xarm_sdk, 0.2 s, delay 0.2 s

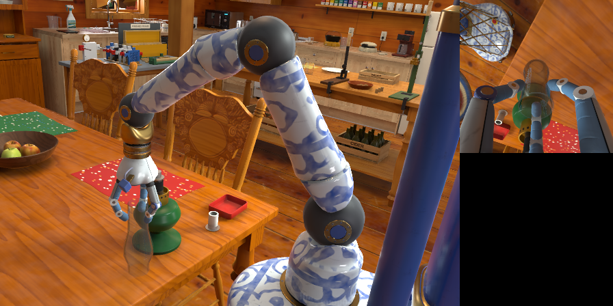R 493 35 164, 0 0 -100, 99 -13 0, 43, tips 0 -30 146, 25 14 146, -25 15 146. Base. Camera -32 684 654, 39 -84 -37, -89 -45 8
arm.set_servo_cartesian([492.8, 34.7, 163.8, -179.8, 0.1, 82.3])
arm.set_gripper_position(257)
arm.move_thumb(0.0, -29.8, 146.3)
arm.move_index(25.3, 14.4, 146.3)
arm.move_middle(-25.4, 14.8, 146.3)
base.move(0.0, 0.0, 0.0)

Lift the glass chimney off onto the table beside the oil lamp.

arm.set_servo_cartesian([492.8, 34.9, 169.3, -179.8, 0.1, 82.3])
arm.set_gripper_position(344)
arm.move_thumb(0.0, -37.9, 146.4)
arm.move_index(32.1, 18.5, 146.3)
arm.move_middle(-32.6, 18.5, 146.3)
base.move(0.2, -0.1, 0.0)
